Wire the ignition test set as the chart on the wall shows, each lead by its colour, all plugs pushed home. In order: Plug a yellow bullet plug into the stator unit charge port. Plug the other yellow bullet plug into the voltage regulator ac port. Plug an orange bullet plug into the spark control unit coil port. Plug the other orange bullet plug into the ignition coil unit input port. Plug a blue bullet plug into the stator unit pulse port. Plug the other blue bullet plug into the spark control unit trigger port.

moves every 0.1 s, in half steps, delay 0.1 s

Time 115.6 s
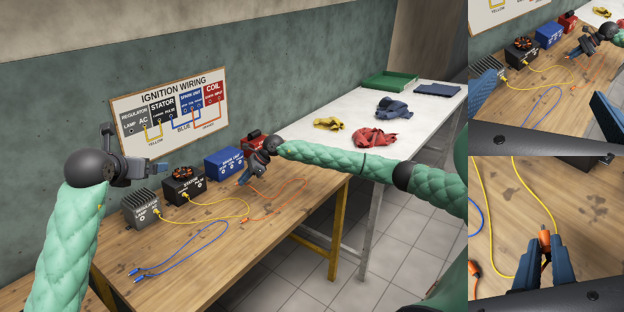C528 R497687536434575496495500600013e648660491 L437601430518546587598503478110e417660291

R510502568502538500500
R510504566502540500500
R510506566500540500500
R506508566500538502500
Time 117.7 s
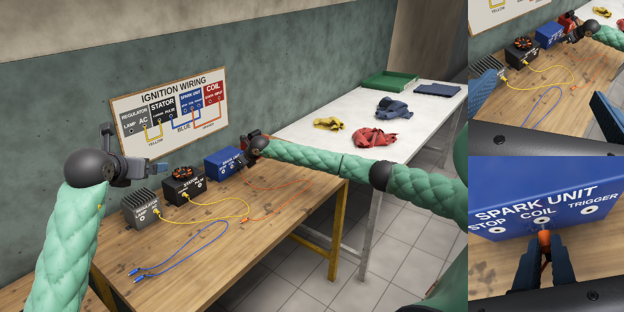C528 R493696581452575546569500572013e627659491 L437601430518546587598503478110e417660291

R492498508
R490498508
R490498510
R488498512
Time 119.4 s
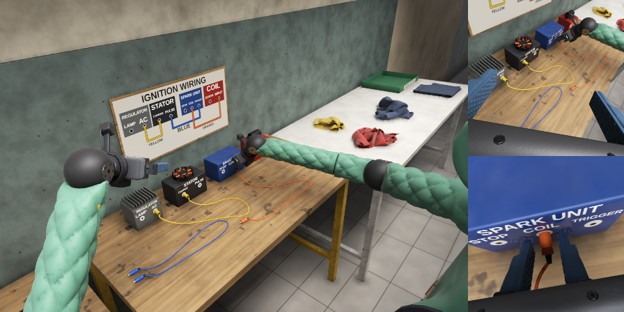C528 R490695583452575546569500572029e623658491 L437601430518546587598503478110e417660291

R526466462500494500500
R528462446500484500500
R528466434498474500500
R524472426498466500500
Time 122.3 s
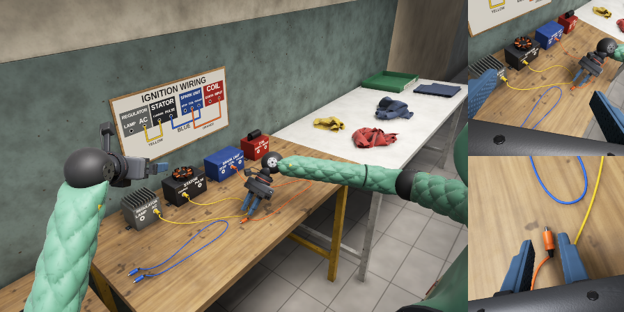C528 R501698499449575459438500578029e650667488 L437601430518546587598503478110e417660291

R492530492
R496528496
R500524496
R502516498
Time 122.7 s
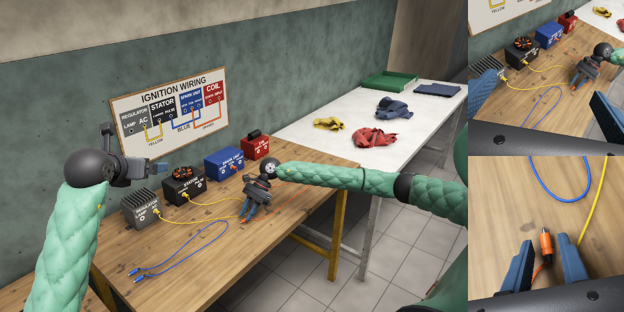C528 R499704498449575459438500578029e649670487 L437601430518546587598503478110e417660291

R502508500
hold
hold
R502498498500500500471
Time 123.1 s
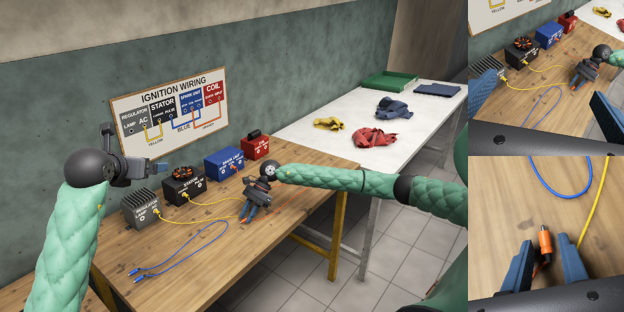C528 R499706498449575459438500578029e649671486 L437601430518546587598503478110e417660291

hold
hold
hold
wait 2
R502486500
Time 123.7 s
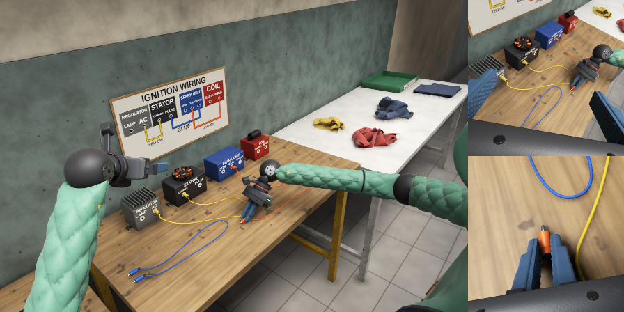C528 R499706498449576459438500578013e649671486 L437601430518546587598503478110e417660291

R502470504
R510448522500508500500
R520436542500516500500
R532438568500524500500
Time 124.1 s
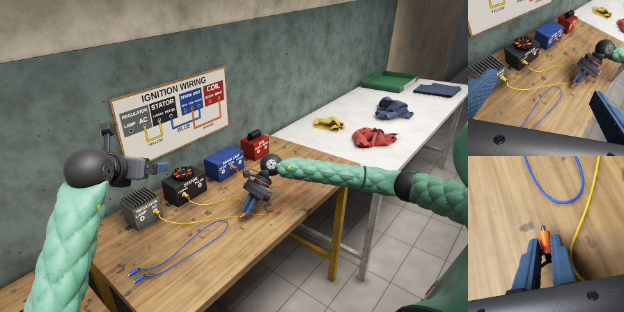C528 R501699501447576461441500581013e649668487 L437601430518546587598503478110e417660291

R538448586500530500500
R544458600500534500500
R546468602500536500500
R546478604500536500500
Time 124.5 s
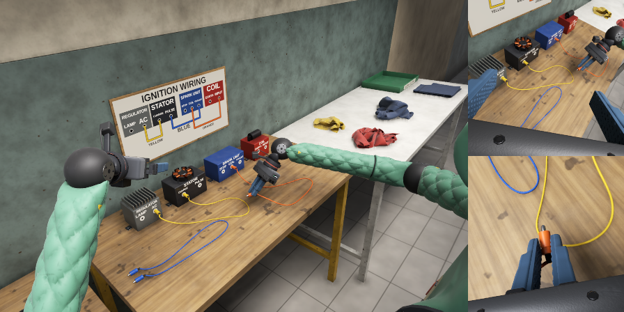C528 R509688519440576473460501592013e658662489 L437601430518546587598503478110e417660291

R548482608500536502500
R546488606500536502500
R548492612502536500500
R544494610502536500500
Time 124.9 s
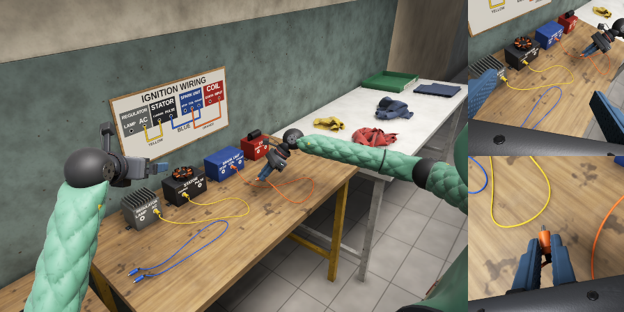C528 R519685542435575490485501599013e665658490 L437601430518546587598503478110e417660291

R542496608502536500500
R544500610500536500500
R542502610500536500500
R540506610502536500500
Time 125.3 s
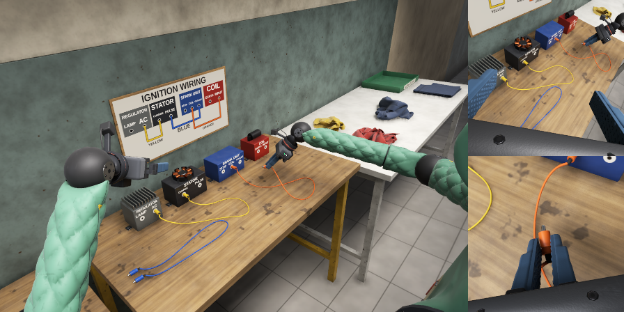C528 R529685565435575506511501599013e668655490 L437600430518546587598503478110e417660291

R538506610502536500500
R536510610502536500500
R534512612502536500500
R530516612502536500500
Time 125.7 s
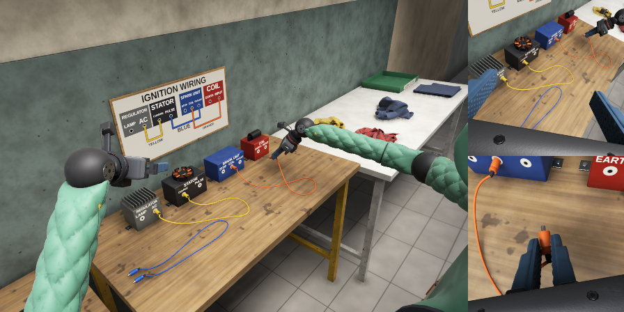C528 R538687589438575523536501593013e665653491 L437600430518546587598503478110e417660291

R524516612502536500500
R514520610502536500500
R504524602500536498500
R494522586502530498500
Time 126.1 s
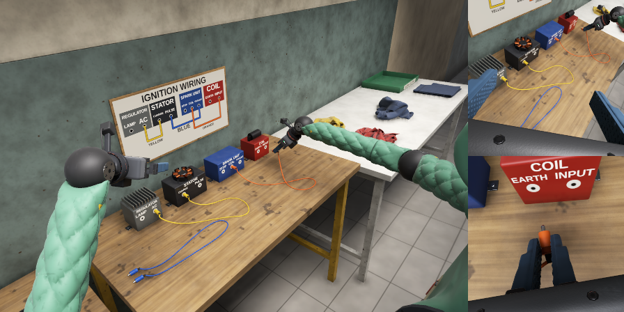C528 R543691613446575538558501581013e654652493 L437600430518546587598503478110e417660291

R486520564502522498500
R484516538502512500500
R484508518
R492504506
